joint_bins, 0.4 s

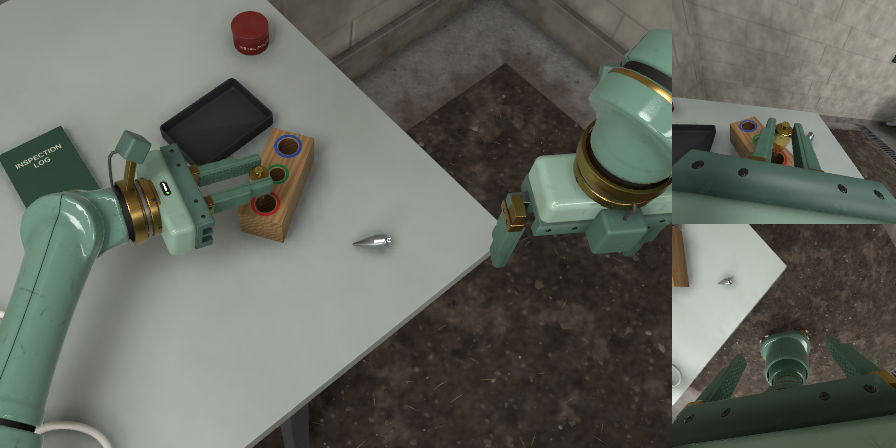R joints 129 27 -92 102 -105 116 -143, 470 -87 1040, 0 0 -100, 0 -100 0, 110. L joints 59 43 -40 76 146 -64 124, 649 189 915, 35 -92 -19, -93 -35 1, 23. Torso joints 215. Camera 211 164 1608, 47 -7 -88, -11 -99 3

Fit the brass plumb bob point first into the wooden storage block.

128 128 128 128 128 128 128 255 124 127 129 126 129 127 123 0 128
